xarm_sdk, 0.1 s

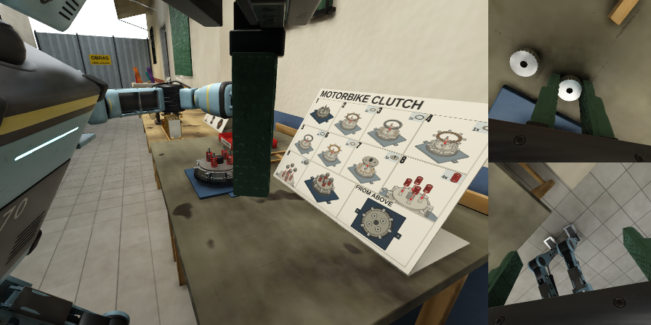R 398 -338 253, 0 0 -100, -35 -94 0, 110. L 576 312 16, -1 0 -100, 55 -84 0, 22. Base. Camera 389 -398 307, 21 91 -36, 98 -22 1
right.set_servo_cartesian([398.4, -338.2, 252.6, 180.0, 0.0, -20.7])
right.set_gripper_position(850)
left.set_servo_cartesian([576.2, 312.4, 15.6, -179.8, 0.3, 33.2])
left.set_gripper_position(173)
base.move(0.0, 0.0, 0.0)

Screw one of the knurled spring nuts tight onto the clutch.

right.set_servo_cartesian([398.1, -338.1, 252.7, 180.0, 0.0, -20.7])
left.set_servo_cartesian([576.1, 312.0, 15.6, -179.8, 0.4, 33.2])
left.set_gripper_position(80)
